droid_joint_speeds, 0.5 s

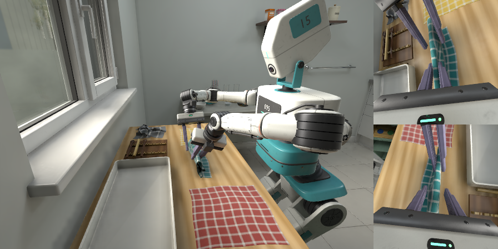R joints 86 38 -77 97 -72 75 -32, 462 -39 59, -5 53 -84, 100 1 -6, 54. L joints 115 44 -114 117 -80 41 -25, 463 46 56, 26 -53 -81, -95 -1 -30, 17. Torso joints 213. Base. Camera 561 803 485, -7 -94 -34, -100 8 -1

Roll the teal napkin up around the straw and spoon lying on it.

[-0.04, -0.32, 0.00, -0.74, 0.45, 0.49, -0.11, 0.58, -0.03, 0.12, -0.13, 0.49, -1.56, -0.09, 1.00, 0.90, -0.001, 0.000, 0.000, 0.000]
